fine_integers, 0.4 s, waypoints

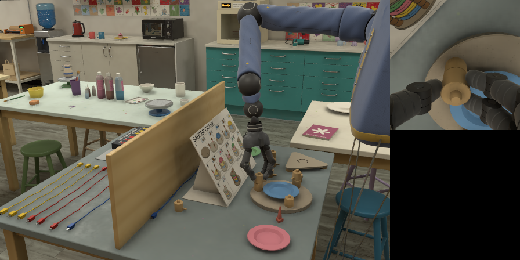R 490 59 85, -14 15 -98, -74 -67 0, 23, tips 0 -25 176, 15 21 178, -15 21 178. Base. Camera 228 1478 786, 33 -88 -34, -94 -34 -2
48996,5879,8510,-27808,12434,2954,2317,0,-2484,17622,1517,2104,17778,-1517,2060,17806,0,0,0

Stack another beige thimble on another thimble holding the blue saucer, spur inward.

49088,5910,8668,-27805,12430,2950,2503,0,-2640,17615,1517,2274,17793,-1517,2218,17810,21,-15,2
